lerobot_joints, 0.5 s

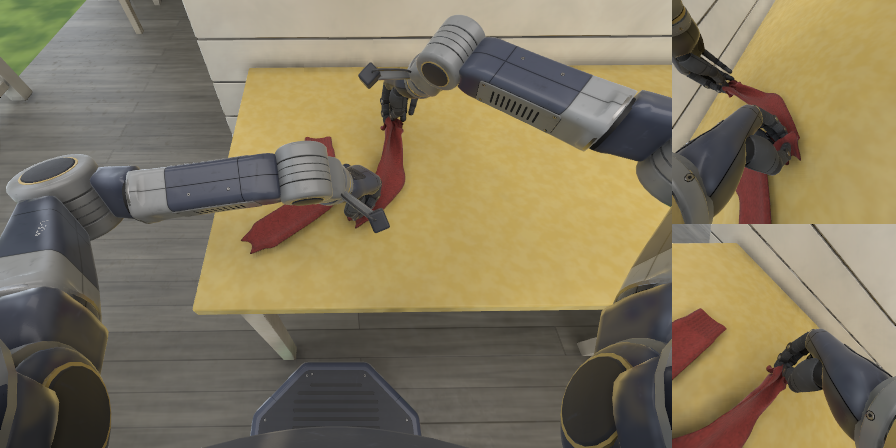R joints 33 89 -90 80 63 -60 44, 627 -117 879, 3 1 -100, 98 18 3, 0, tips 12 55 117, 23 53 124, 4 61 127, -12 51 121, -28 54 109. L joints 23 72 -91 106 45 -67 47, 437 -46 814, 1 0 -100, -76 65 -1, 3, tips 17 -45 118, 20 -60 122, 4 -66 123, -13 -68 122, -27 -70 110. Torso joints 465. Base. Head 0 58. Camera 103 -1 1312, 53 0 -85, 0 -100 0
{"right_j1.pos": 32.5, "right_j2.pos": 89.4, "right_j3.pos": -89.6, "right_j4.pos": 80.3, "right_j5.pos": 63.4, "right_j6.pos": -60.4, "right_j7.pos": 44.3, "right_grip.pos": 0, "right_thumb_x.pos": 11.6, "right_thumb_y.pos": 55.2, "right_thumb_z.pos": 116.8, "right_index_x.pos": 23.4, "right_index_y.pos": 53.1, "right_index_z.pos": 124.2, "right_middle_x.pos": 4.4, "right_middle_y.pos": 60.5, "right_middle_z.pos": 126.6, "right_ring_x.pos": -12.2, "right_ring_y.pos": 51.2, "right_ring_z.pos": 121.4, "right_little_x.pos": -27.8, "right_little_y.pos": 53.5, "right_little_z.pos": 109.3, "left_j1.pos": 22.7, "left_j2.pos": 72.2, "left_j3.pos": -91.1, "left_j4.pos": 106.0, "left_j5.pos": 45.4, "left_j6.pos": -66.7, "left_j7.pos": 47.0, "left_grip.pos": 3, "left_thumb_x.pos": 16.7, "left_thumb_y.pos": -45.3, "left_thumb_z.pos": 117.6, "left_index_x.pos": 20.5, "left_index_y.pos": -60.3, "left_index_z.pos": 122.4, "left_middle_x.pos": 4.4, "left_middle_y.pos": -65.9, "left_middle_z.pos": 123.0, "left_ring_x.pos": -12.7, "left_ring_y.pos": -68.0, "left_ring_z.pos": 121.5, "left_little_x.pos": -27.3, "left_little_y.pos": -70.0, "left_little_z.pos": 109.5, "t1.pos": 465.4, "forward.pos": 0.0, "left.pos": 0.0, "turn_left.pos": 0.0, "pan.pos": 0.0, "tilt.pos": 58.0}

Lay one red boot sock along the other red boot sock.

{"right_j1.pos": 32.5, "right_j2.pos": 89.4, "right_j3.pos": -89.6, "right_j4.pos": 80.2, "right_j5.pos": 63.4, "right_j6.pos": -60.4, "right_j7.pos": 44.2, "right_grip.pos": 0, "right_thumb_x.pos": 19.6, "right_thumb_y.pos": 76.6, "right_thumb_z.pos": 102.8, "right_index_x.pos": 19.0, "right_index_y.pos": 33.6, "right_index_z.pos": 114.1, "right_middle_x.pos": 5.0, "right_middle_y.pos": 44.5, "right_middle_z.pos": 118.6, "right_ring_x.pos": -12.2, "right_ring_y.pos": 51.0, "right_ring_z.pos": 121.4, "right_little_x.pos": -27.7, "right_little_y.pos": 53.5, "right_little_z.pos": 109.3, "left_j1.pos": 22.2, "left_j2.pos": 71.8, "left_j3.pos": -91.2, "left_j4.pos": 105.0, "left_j5.pos": 45.2, "left_j6.pos": -66.3, "left_j7.pos": 46.9, "left_grip.pos": 0, "left_thumb_x.pos": 17.1, "left_thumb_y.pos": -49.9, "left_thumb_z.pos": 117.9, "left_index_x.pos": 20.3, "left_index_y.pos": -52.7, "left_index_z.pos": 122.2, "left_middle_x.pos": 4.4, "left_middle_y.pos": -58.0, "left_middle_z.pos": 122.5, "left_ring_x.pos": -12.7, "left_ring_y.pos": -58.6, "left_ring_z.pos": 121.6, "left_little_x.pos": -27.4, "left_little_y.pos": -60.4, "left_little_z.pos": 109.5, "t1.pos": 465.3, "forward.pos": 0.0, "left.pos": 0.0, "turn_left.pos": 0.0, "pan.pos": -0.1, "tilt.pos": 57.9}
